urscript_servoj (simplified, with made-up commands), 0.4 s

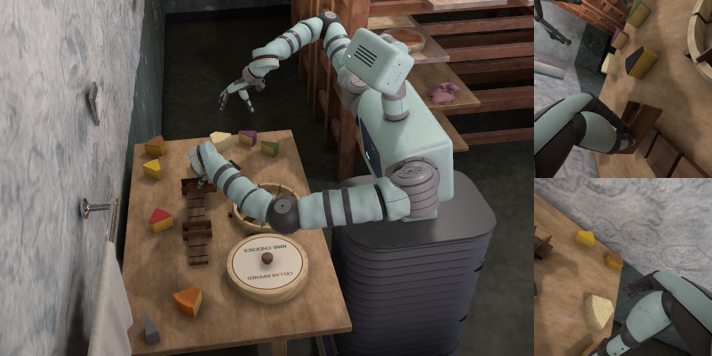R joints 97 109 -76 131 -130 83 -133, 462 -367 196, 0 0 -100, 94 -34 0, 81, tips 13 -10 103, 18 89 104, 3 90 105. L joints 90 16 -56 59 105 -70 -33, 601 -126 92, 31 -6 -95, 17 99 -1, 0, tips 12 -35 105, 13 -46 106, 6 -37 58. Torso joints 175. Base. Camera 550 1127 1098, -9 -78 -62, -99 13 -2
right: servoj([1.6870, 1.9018, -1.3292, 2.2795, -2.2733, 1.4436, -2.3243])
right: rq_move(0)
right: set_thumb([0.013, -0.010, 0.103])
right: set_index([0.018, 0.089, 0.104])
right: set_middle([0.003, 0.090, 0.105])
left: servoj([1.5646, 0.2806, -0.9734, 1.0282, 1.8261, -1.2150, -0.5840])
left: rq_move(255)
left: set_thumb([0.012, -0.035, 0.105])
left: set_index([0.013, -0.046, 0.106])
left: set_middle([0.006, -0.037, 0.058])
set_torso([0.175])
set_base([0.000, 0.000, 0.0000])

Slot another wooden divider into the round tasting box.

right: servoj([1.6858, 1.9020, -1.3302, 2.2785, -2.2731, 1.4413, -2.3244])
left: servoj([1.4896, 0.3131, -0.8918, 1.2094, 2.2014, -1.5792, -0.9191])
left: set_thumb([0.014, -0.041, 0.103])
left: set_index([0.015, -0.038, 0.104])
left: set_middle([0.006, -0.037, 0.055])
set_base([0.000, 0.000, 0.0004])
